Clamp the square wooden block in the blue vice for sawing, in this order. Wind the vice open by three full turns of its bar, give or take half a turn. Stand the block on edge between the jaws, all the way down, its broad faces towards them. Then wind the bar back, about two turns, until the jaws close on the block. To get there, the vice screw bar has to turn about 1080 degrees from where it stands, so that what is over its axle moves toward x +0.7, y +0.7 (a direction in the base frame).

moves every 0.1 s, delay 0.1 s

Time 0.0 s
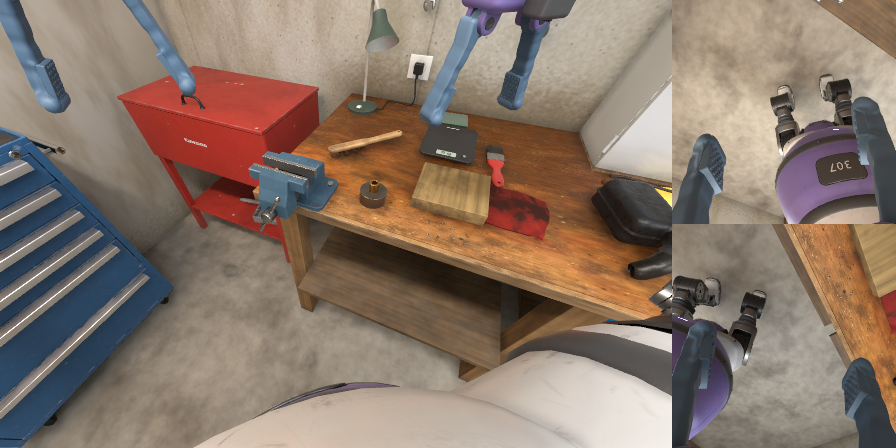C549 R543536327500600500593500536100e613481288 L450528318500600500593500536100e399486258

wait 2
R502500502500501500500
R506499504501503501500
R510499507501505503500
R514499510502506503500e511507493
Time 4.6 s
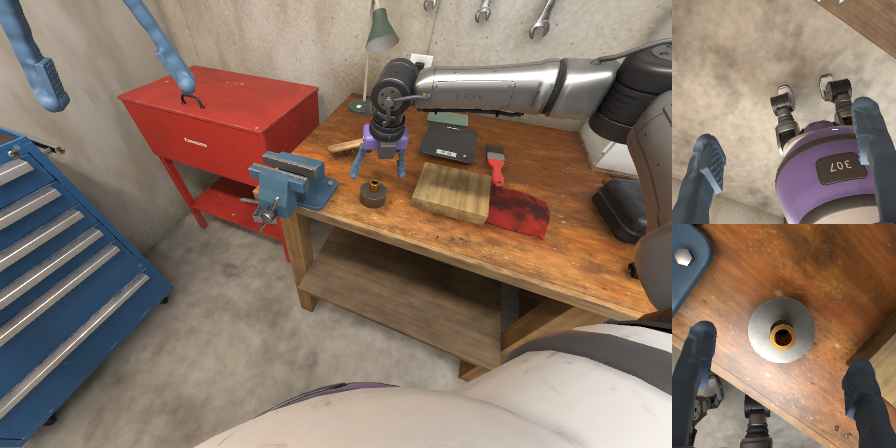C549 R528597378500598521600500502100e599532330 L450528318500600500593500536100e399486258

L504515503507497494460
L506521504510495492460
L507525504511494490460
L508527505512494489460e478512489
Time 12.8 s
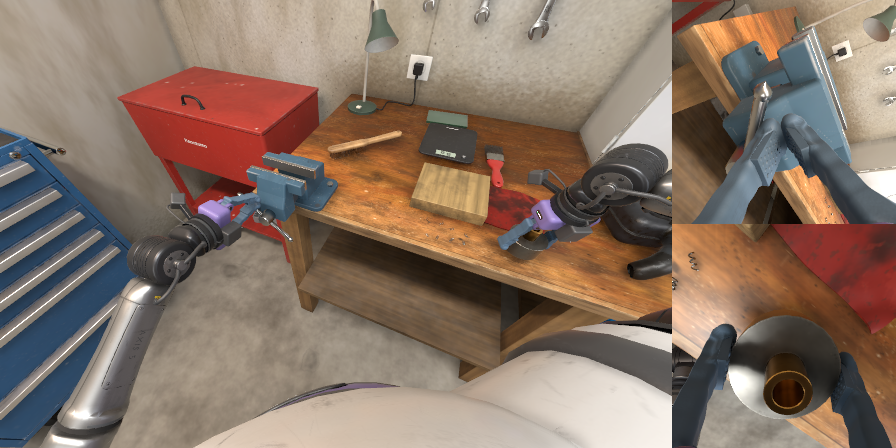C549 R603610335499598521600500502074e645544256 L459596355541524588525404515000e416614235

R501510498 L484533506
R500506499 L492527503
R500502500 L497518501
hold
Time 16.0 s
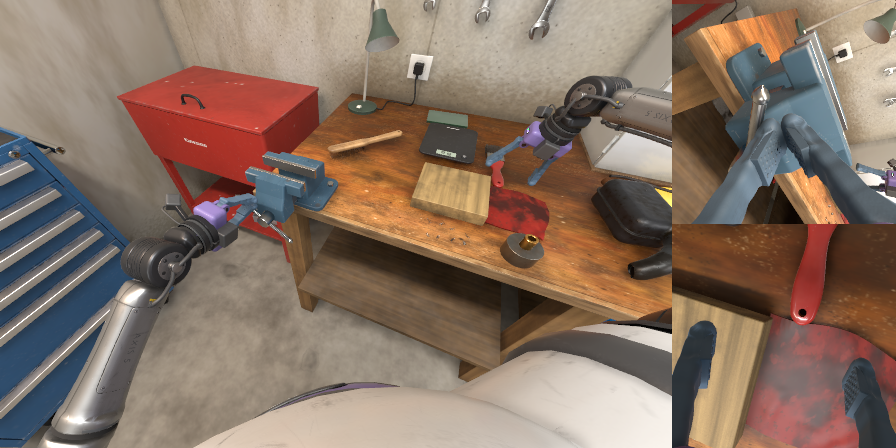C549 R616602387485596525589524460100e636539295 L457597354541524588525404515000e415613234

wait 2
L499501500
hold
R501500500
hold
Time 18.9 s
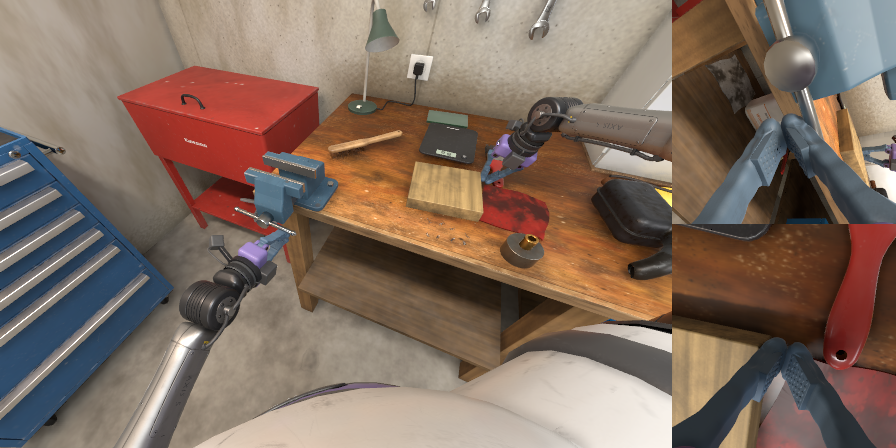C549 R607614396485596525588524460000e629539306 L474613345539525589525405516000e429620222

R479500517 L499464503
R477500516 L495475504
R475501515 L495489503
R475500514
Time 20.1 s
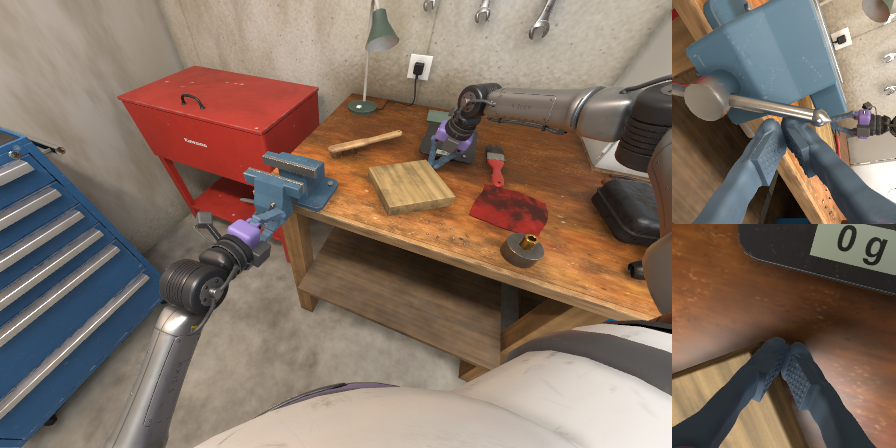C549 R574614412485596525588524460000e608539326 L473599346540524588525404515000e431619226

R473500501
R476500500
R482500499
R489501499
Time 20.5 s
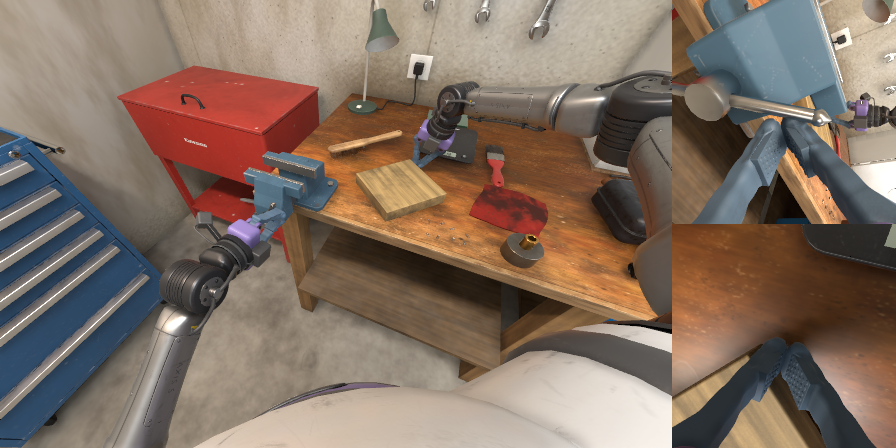C549 R563614413485596525588524460000e603539329 L473599346540524588525404515000e431619226

R495501499
hold
R500500500
hold
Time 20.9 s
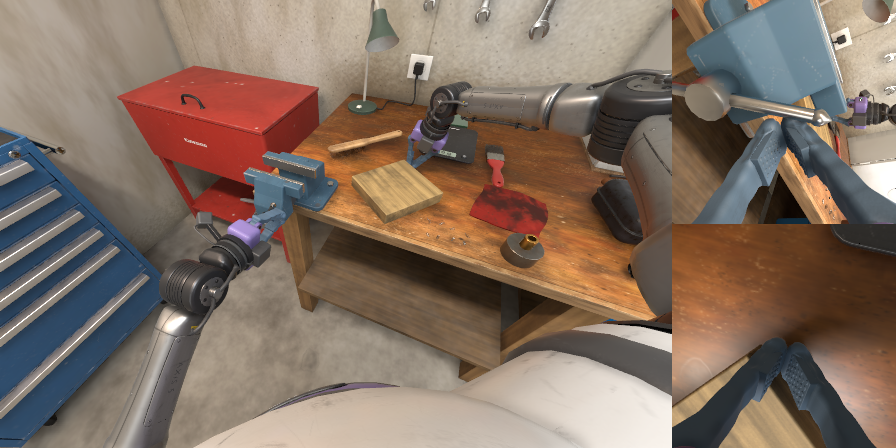C549 R560614413485596525588524460000e602539329 L473599346540524588525404515000e431619226

R500500500
R497500498e499496501
R493500496
R485500492
R479501489
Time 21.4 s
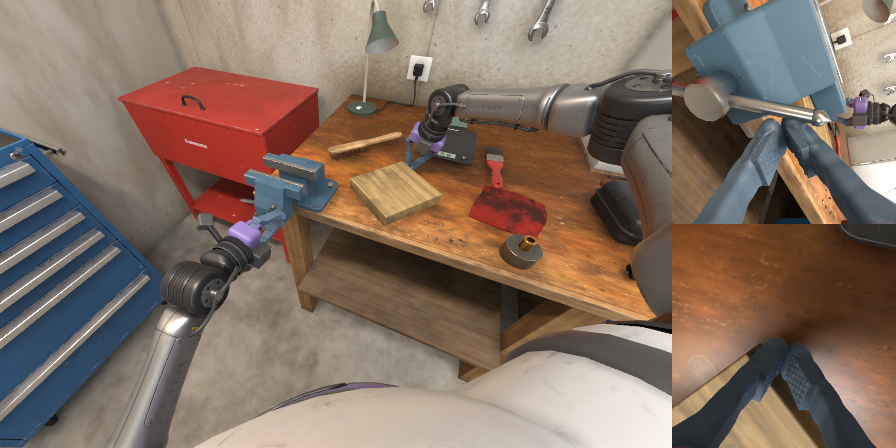C549 R559615412485596526588525460000e601539329 L473600346540524588525404515000e431619226

R476501487
R474500486
R474499486
R474500486
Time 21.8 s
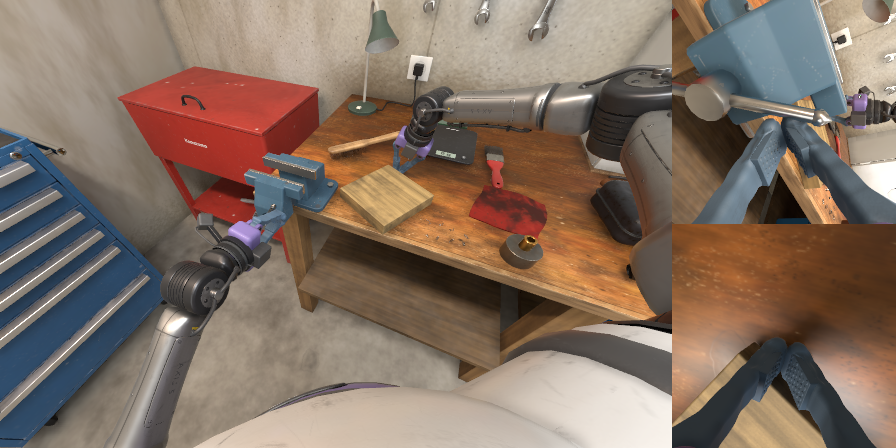C549 R549615407485596525588524460000e600538330 L473600345540524588525404515000e431619226

R475500485
R475500484e493494503
R475500484
R476499483
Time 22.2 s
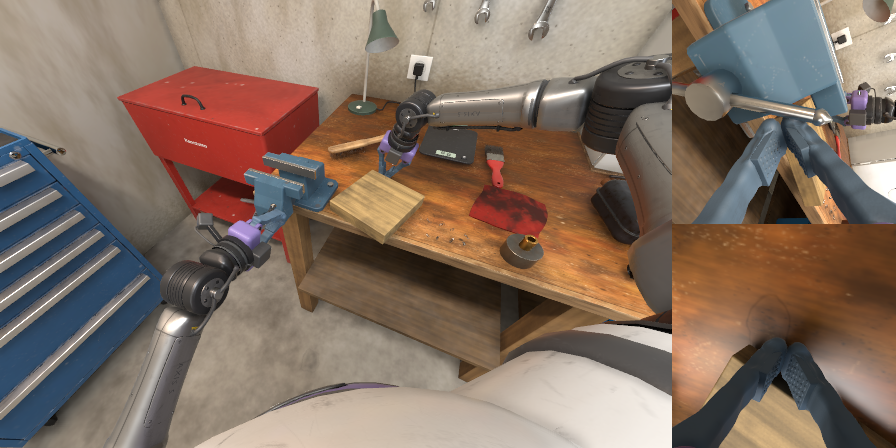C549 R537614400485596526588524460000e598535331 L473600345540524588525404515000e431619226

R478499483
R481500485
R486500488
R492499493
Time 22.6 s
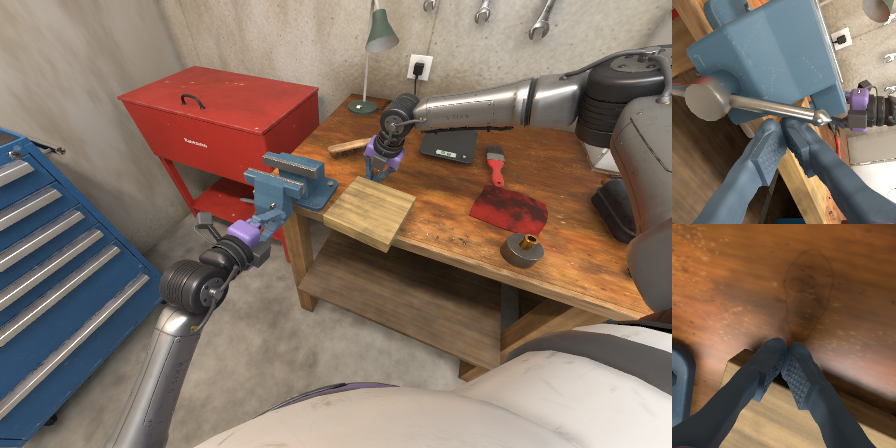C549 R528614393485596526588524460000e595534332 L473599346540524588525404515000e431619226

R497495499
R501489503
R502480504
R502474502
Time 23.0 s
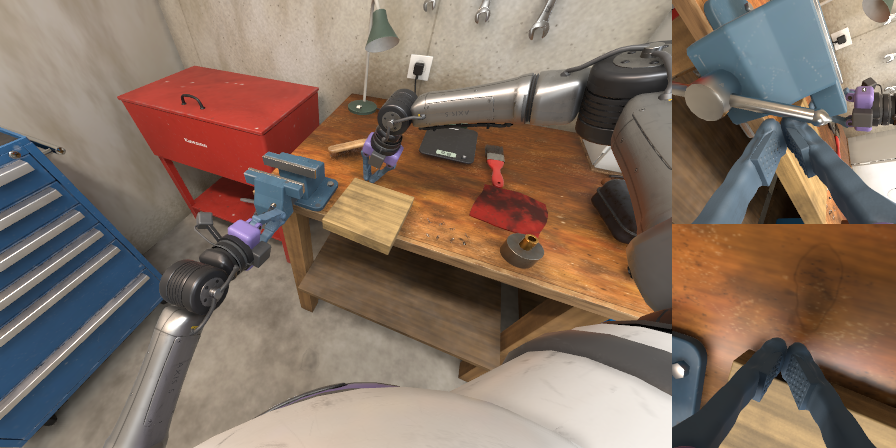C549 R527611393485596525588524460000e595533332 L473600346540524588525404515000e431619226

R501476500
R500484500
R500492501
hold
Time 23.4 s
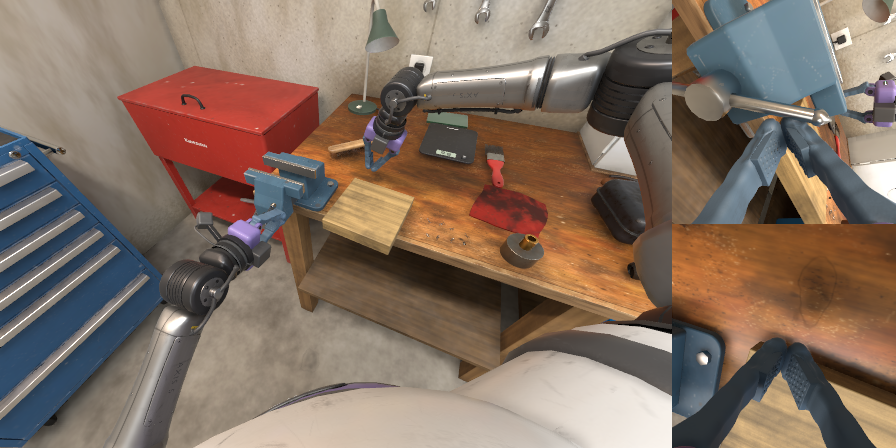C549 R527602393485596525588525460000e596529331 L473599346540524588525404515000e431619226

hold
hold
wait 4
R498499497500501503540
R497497492500502508540
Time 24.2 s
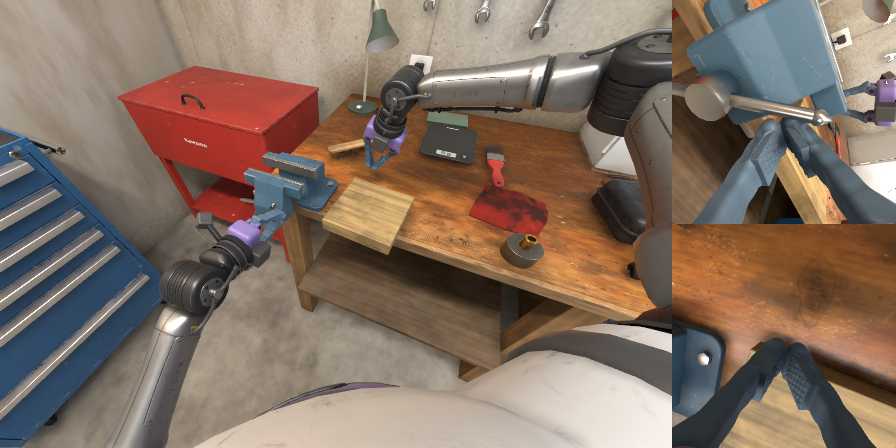C549 R527602393485595525588525460000e596529331 L473600346540524588525404515000e431619226

R496493485499505514540e522501489
R494490480499507520540e531504483
R492489479498510524540e534509480
R493490481496512526534e532511479
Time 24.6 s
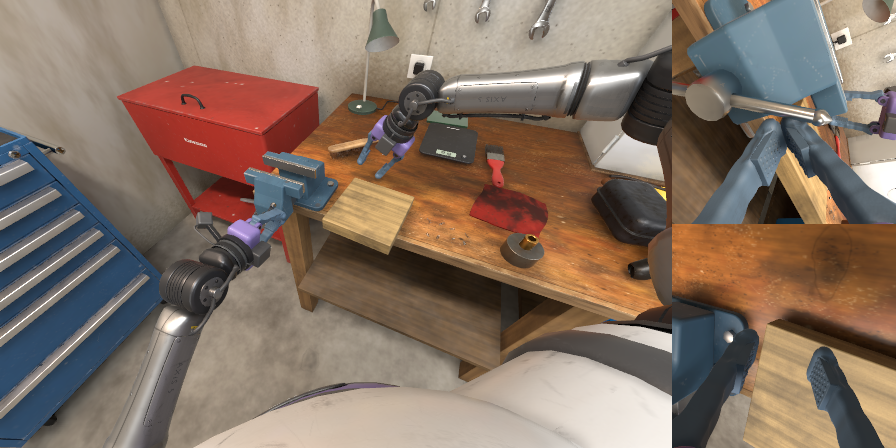C549 R525598386464589527576545452046e606530327 L473599346540524588525404515000e431619226

R494491483495513526500
R494491483494513525500
R494491484493513525500
R495491484492513525500
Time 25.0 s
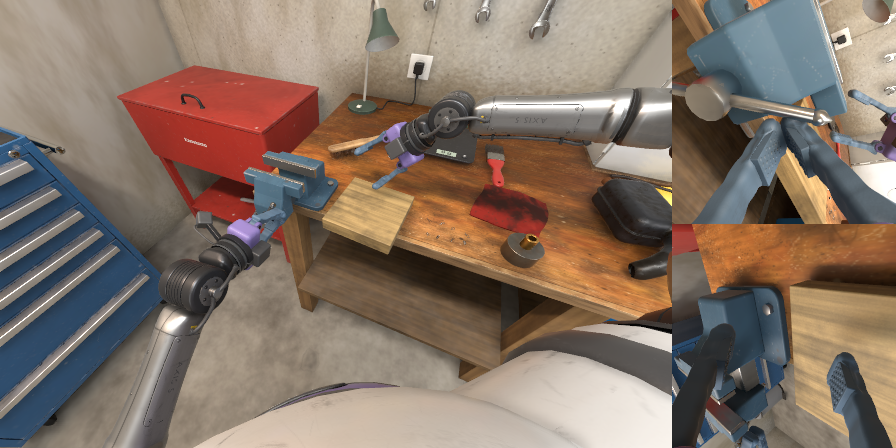C549 R522594378438572530543563436075e618535318 L473599346540524588525404515000e431619226

R495491483491513525500
R494491483490513524500
R494492483489513524500
R494492483488512524500
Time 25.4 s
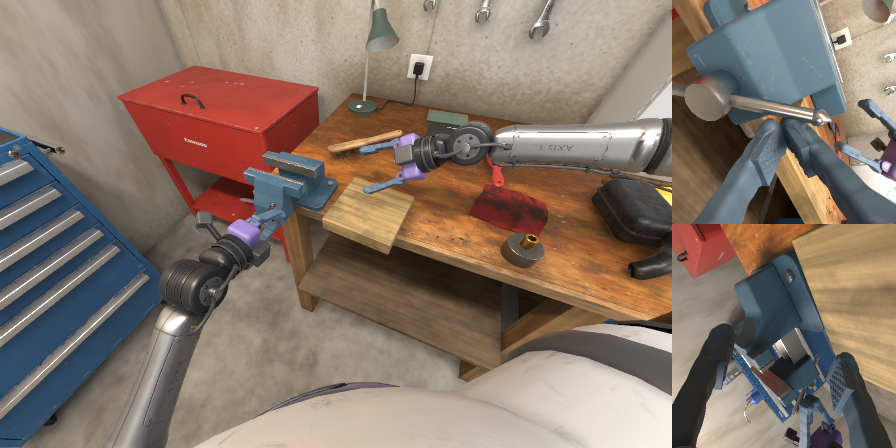C549 R520590372423553535509563423075e626539309 L473599346540524588525404515000e431619227

R494492483488511524500
R494492483487511523500
R493492482486511523500
R493493482485510523500
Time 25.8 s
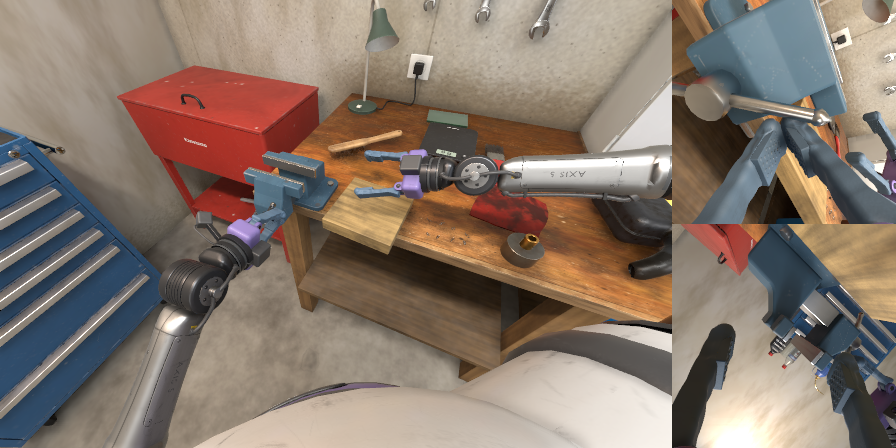C549 R517586364415529543470540414075e630542304 L473599346540524588525404515000e431619227

R492495482485509523500
R491496483484508522500
R491496483484508522500
R491497483483508522500
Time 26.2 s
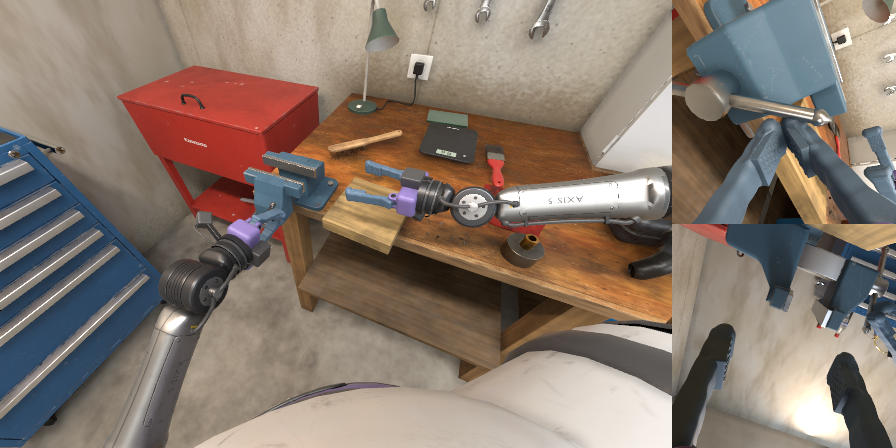C549 R514584356415510551449505414075e630545304 L473599346540524588525404515000e431619227

R492499484483508522500
R492499484483507522500
R492500484482507522500
R491501485482507522500
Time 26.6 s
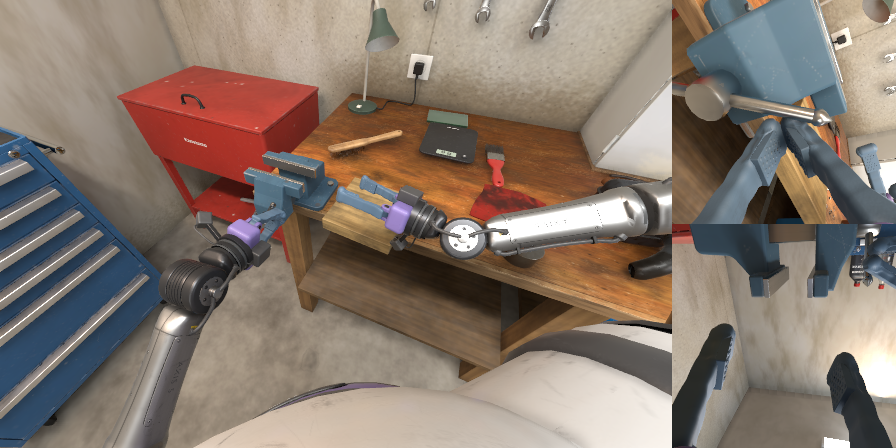C549 R510583349420497560445464425075e627551307 L473599346540524588525404515000e431619227

R491502485482507522500
R493503485482507521500
R494506487482508521500
R495511490482509520500
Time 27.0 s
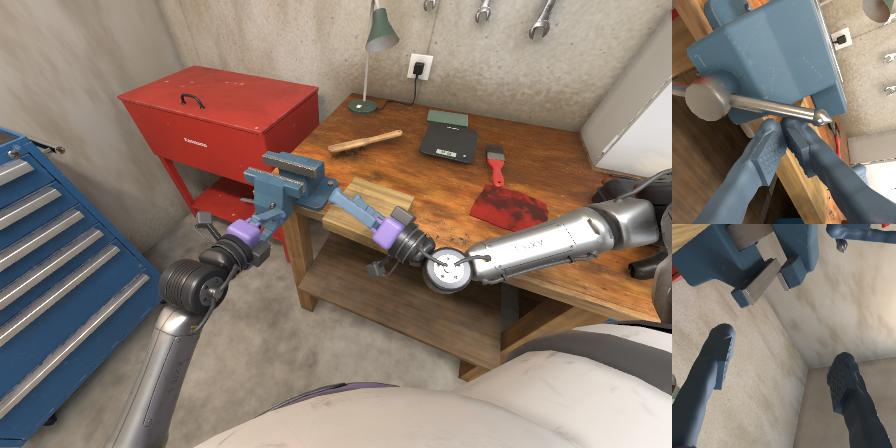C549 R507584343428490569454433442075e621560311 L473599346540524588525404515000e431619226

R495515492482510520500e476529508
R497517493482512520500e473531506
R498519495483514519500
R500521497485516519500
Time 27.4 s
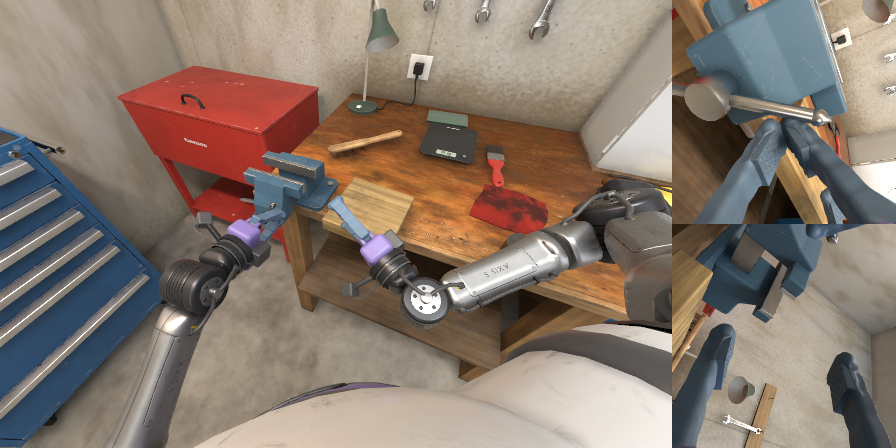C549 R505591339446492584475406475075e611573314 L473599346540524588525404515000e431619226

R502523500487518519500
R503526501489519517500
R503533501492518511500e471531490
R503539501495516505500e474526489
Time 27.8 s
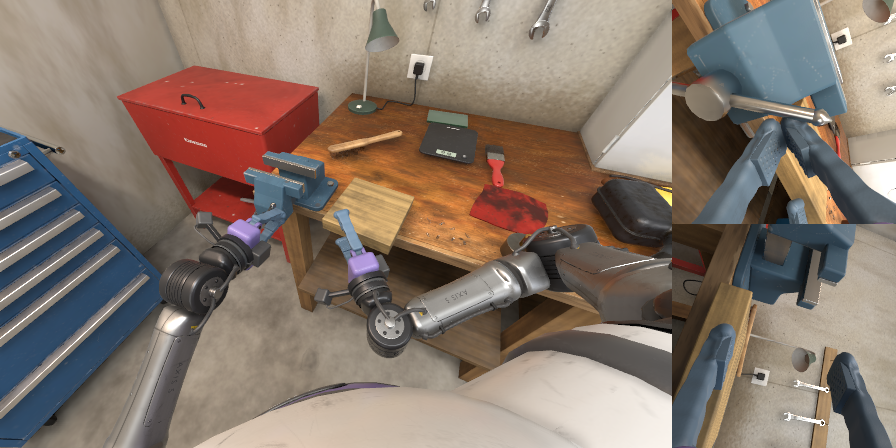C549 R506601339468497595496400495075e598589311 L473599346540524588525404515000e431619226

R502532502498511501500
R501520501499507500500
R500509500
hold
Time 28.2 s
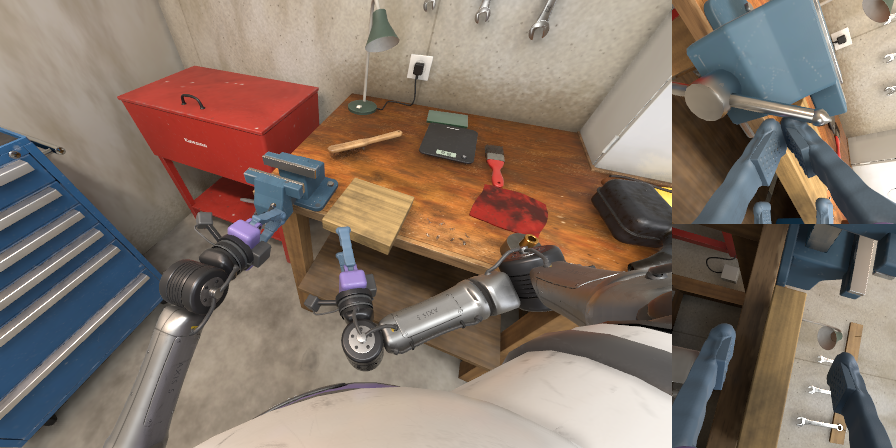C549 R507615339487500599500400500075e590598307 L473599346540524588525404515000e431619226

hold
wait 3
R500499501
hold
hold
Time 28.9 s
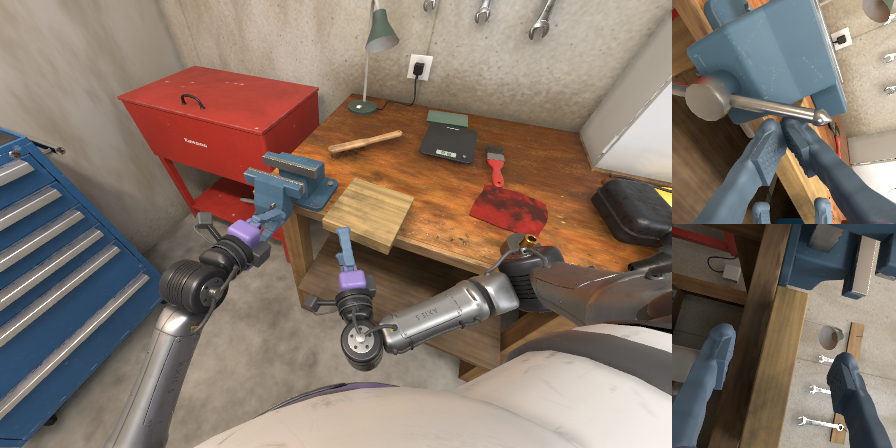C549 R507615339486500599500400500075e589598307 L473599346540524588525404515000e431619226

hold
R504500504
R508500510
R510500515
R512500517
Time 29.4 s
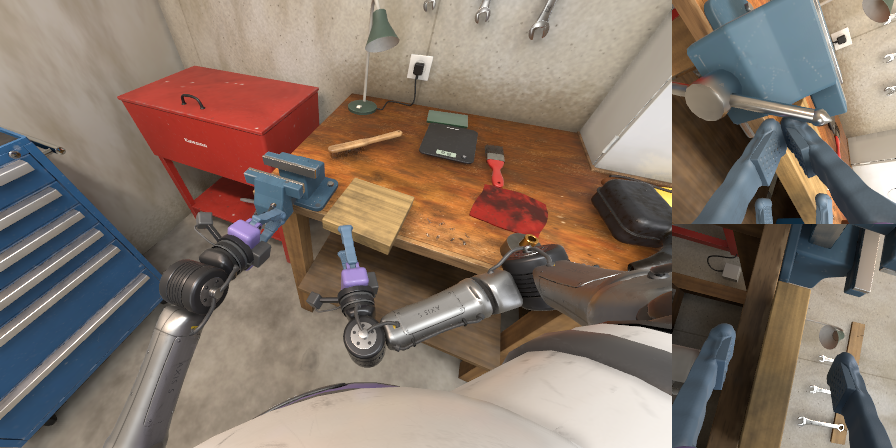C549 R508615341487500599500400500075e591597307 L473599346540524588525404515000e431619226

R514500519
R513500519
R510500516
R508500512e506492504
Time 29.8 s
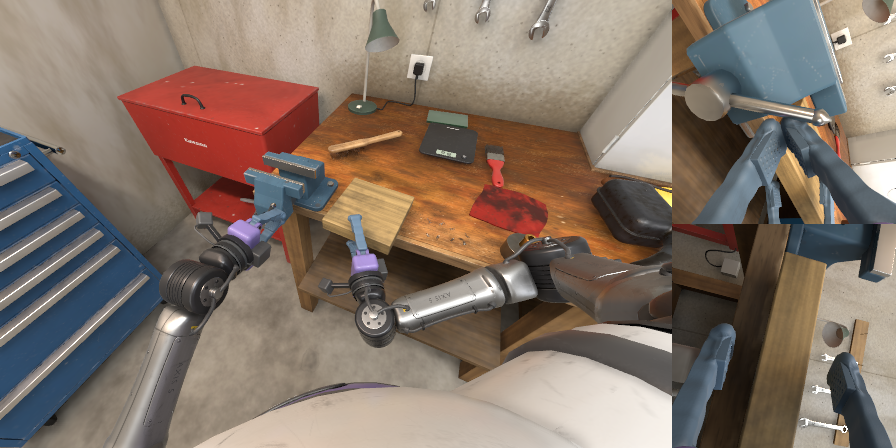C549 R514615349486500599500400500075e597593309 L473599346540524588525404515000e431619226

R505500506
hold
hold
hold
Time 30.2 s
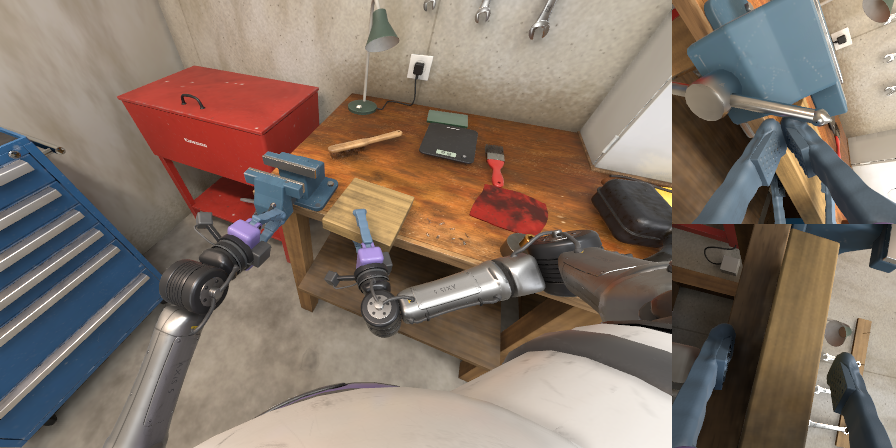C549 R516615353486500599500400500075e599590310 L473599346540524588525404515000e431619226

hold
R500500500500501500460
R500500500500501500460
R500500500500500500460
R500500500500499500460
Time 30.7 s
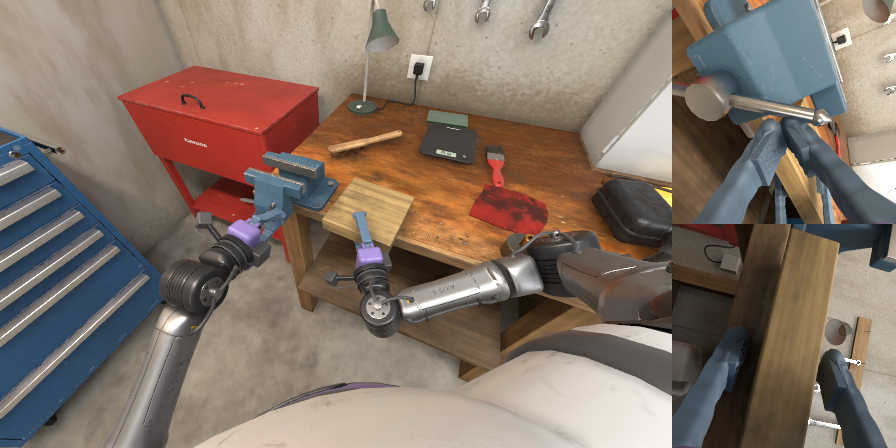C549 R516614353487500599500400500043e599591310 L473599346540524588525404515000e431619226

R500500500500500500465
hold
hold
R500499500
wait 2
R500498500
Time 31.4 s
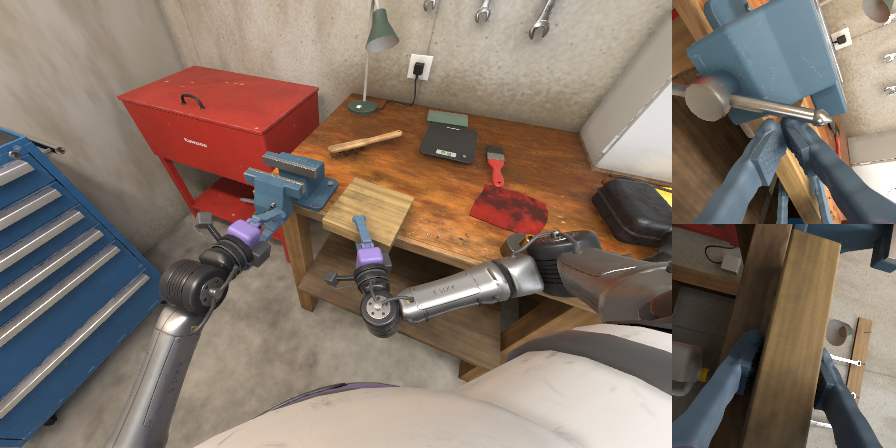C549 R516615353487500599500400500033e599591309 L473599345540524588525404515000e431619226

R500493500
R500486500
R500479501500500500500
R500473503498499501500
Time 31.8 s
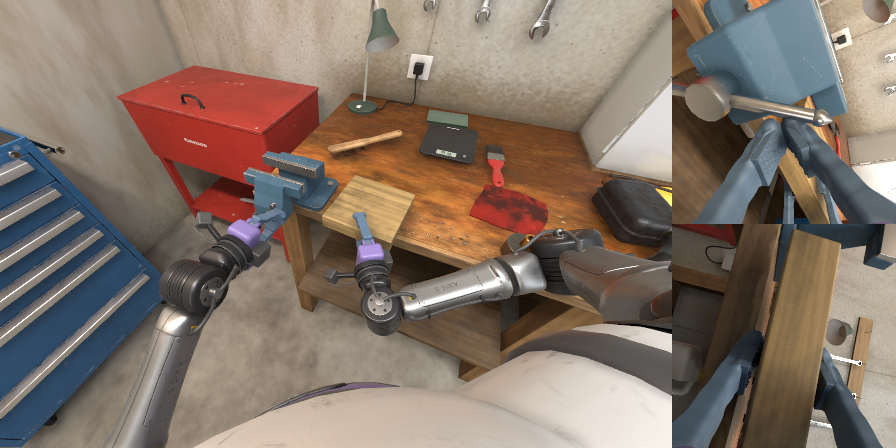C549 R516611352487502599501400502033e600590310 L473599345540524588525404515000e431619226

R501471507493499504500
R502471509489500506500e509482509
R503470510487500507500e508480510
R502469510487500507500e509480509
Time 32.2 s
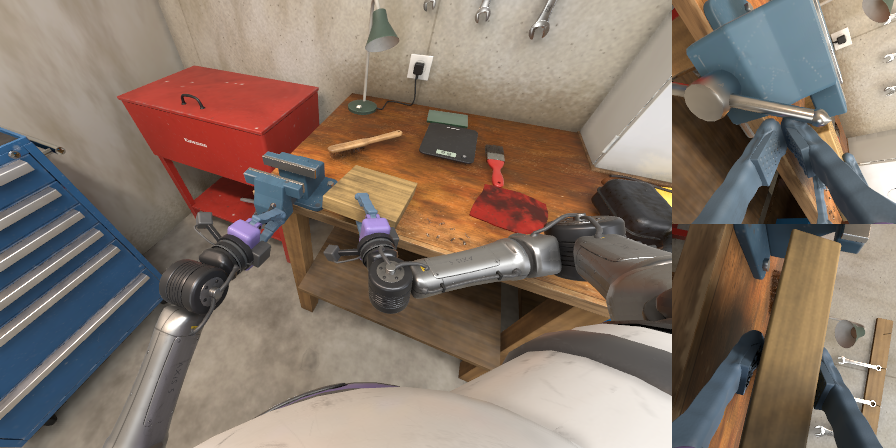C549 R517599356486516598508402517033e603584312 L473599345540524588525404515000e431619226

R502469510487499507500e508480508
R502469510486499507500e508479508
R502469509486499507500e507479507
R501468509487500507500e505480508
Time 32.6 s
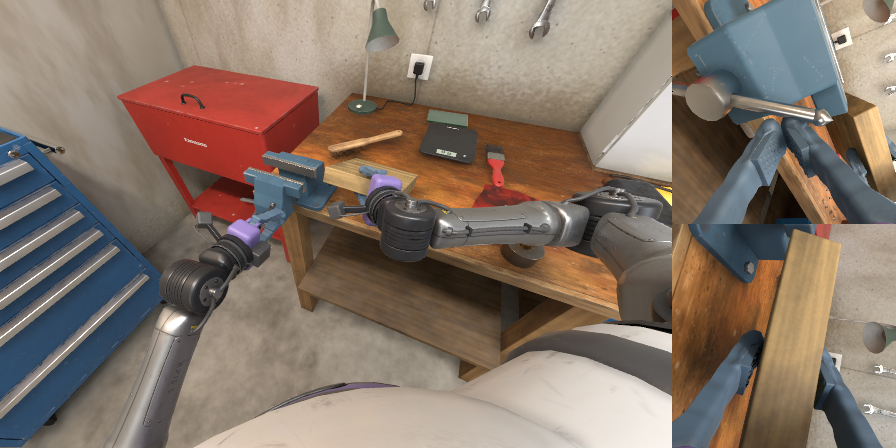C549 R518586360481537591519411541033e607574316 L473599345540524588525404515000e431619226

R501470508487500507500e503480508
R499471506486500508500
R496471504486499508500
R493472502486499507500
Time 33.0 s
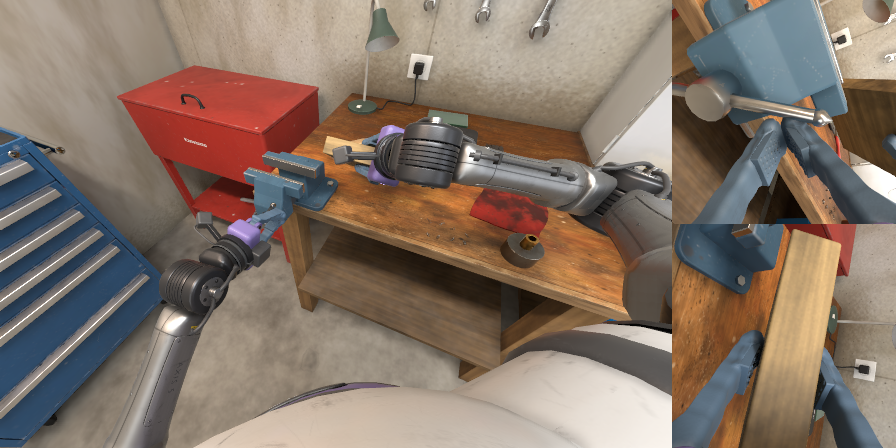C549 R518573363475555580529426560033e608565320 L473599345540524588525404515000e431619226

R491472499486500507500
R490473497486500507500
R490473497486499508500
R489473497486499508500
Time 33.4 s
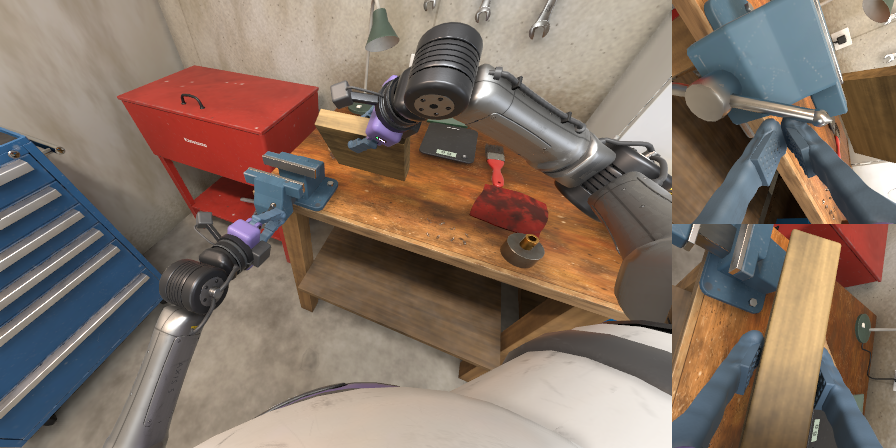C549 R514561363467569564536446576033e604561325 L473599345540524588525404515000e431619226

R489473497486499507500
R488473497486499507500
R482474500485500508500
R474477503486500508500
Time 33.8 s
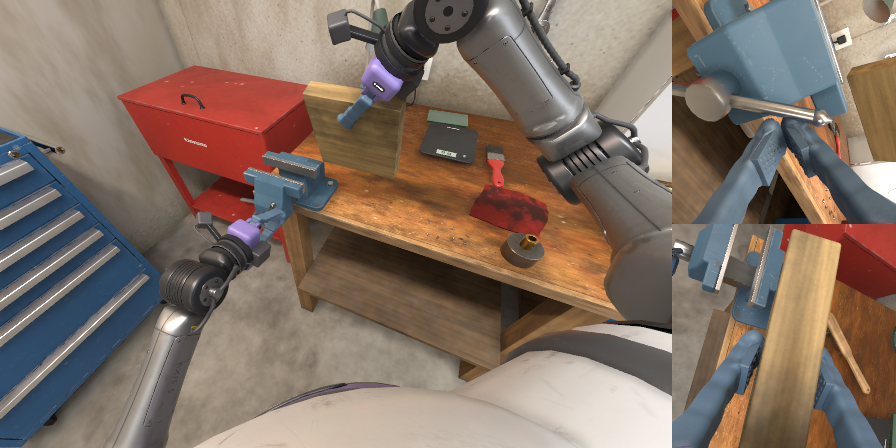C549 R508550362458578546540471587033e596556330 L473599345540524588525404515000e431619226

R463483507488500507500
R454489511490500506500
R450495514493500504500
R450498515495500503500
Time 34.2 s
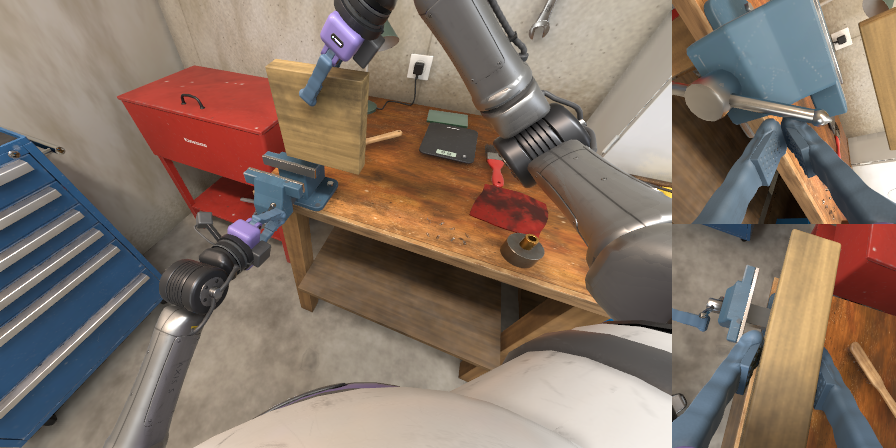C549 R491544366450581530541492591033e579553336 L473599345540524588525404515000e431619226

R455500513496500503500
R461500511497500503500
R475504508498500501500
R489507504
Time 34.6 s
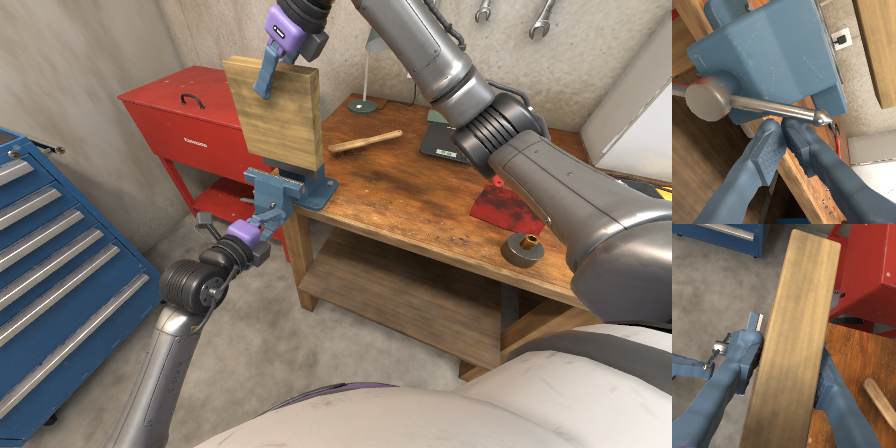C549 R473544371447581525541499591033e562550338 L473599345540524588525404515000e432619226

R498505501
R501501500500500501500
hold
hold
